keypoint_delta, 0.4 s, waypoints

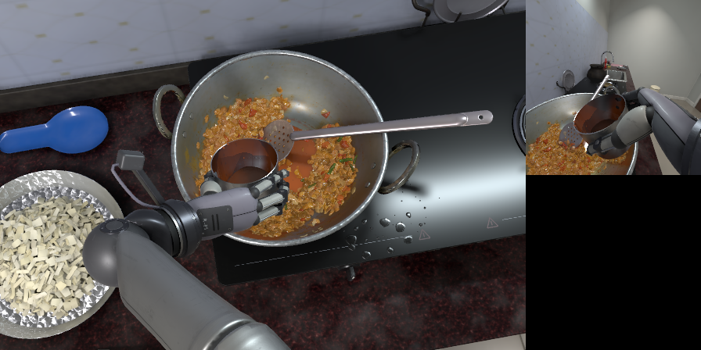R -27 664 252, 19 70 69, 98 -17 -11, 79, tips 12 -7 104, 17 87 105, 3 82 105, -10 81 102. Camera 1000, -1 93 36, 100 1 0

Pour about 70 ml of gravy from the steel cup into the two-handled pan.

R396526444501429546472457544t501531501i500488503m500490500r500494501
